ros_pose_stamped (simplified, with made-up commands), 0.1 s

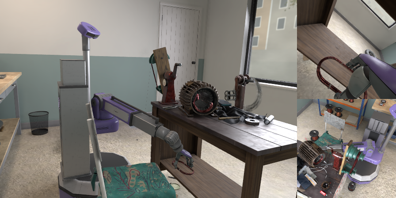R 416 -577 450, -6 0 -100, 100 1 -6, 82, tips 15 -1 122, 21 96 121, 4 96 123, -12 96 119, -28 92 103. Camera -339 -1652 1130, 41 89 -19, 91 -42 3
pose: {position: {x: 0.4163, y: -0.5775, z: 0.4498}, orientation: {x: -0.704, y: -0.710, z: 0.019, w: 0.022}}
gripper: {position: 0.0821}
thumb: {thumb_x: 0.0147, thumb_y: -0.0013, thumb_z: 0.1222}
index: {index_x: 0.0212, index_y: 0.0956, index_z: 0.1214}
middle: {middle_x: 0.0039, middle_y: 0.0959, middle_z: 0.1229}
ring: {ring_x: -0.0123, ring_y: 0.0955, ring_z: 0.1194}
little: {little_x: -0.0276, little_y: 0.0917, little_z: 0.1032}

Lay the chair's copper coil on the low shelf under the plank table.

pose: {position: {x: 0.4585, y: -0.5667, z: 0.4119}, orientation: {x: -0.705, y: -0.709, z: 0.012, w: 0.012}}
gripper: {position: 0.0670}
thumb: {thumb_x: 0.0149, thumb_y: 0.0227, thumb_z: 0.1214}
index: {index_x: 0.0206, index_y: 0.0832, index_z: 0.1234}
middle: {middle_x: 0.0040, middle_y: 0.0908, middle_z: 0.1231}
ring: {ring_x: -0.0124, ring_y: 0.0905, ring_z: 0.1203}
little: {little_x: -0.0279, little_y: 0.0923, little_z: 0.1029}
